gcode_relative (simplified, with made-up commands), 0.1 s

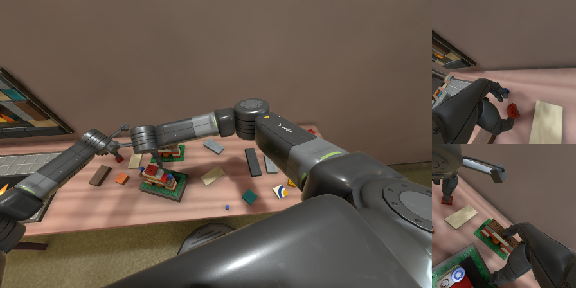R 462 73 117, -9 2 -100, 98 -16 -9, 91, tips 15 -6 124, 24 100 125, 7 101 126, -10 40 66, -21 39 60. L 589 286 47, -1 0 -100, -87 -49 1, 43, tips 14 -18 124, 24 -76 125, 6 -76 126, -9 -40 66, -21 -39 60. Base. Head -20 54. Camera 62 -23 664, 55 -20 -81, -34 -94 0

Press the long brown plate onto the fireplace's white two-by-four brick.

T1 G91 G1 X-1.4 Y0.5 Z-6.2 A0.0 B0.0 C0.0 S91.1
T2 G91 G1 X0.0 Y0.0 Z0.0 A0.0 B0.0 C0.0 S43.0
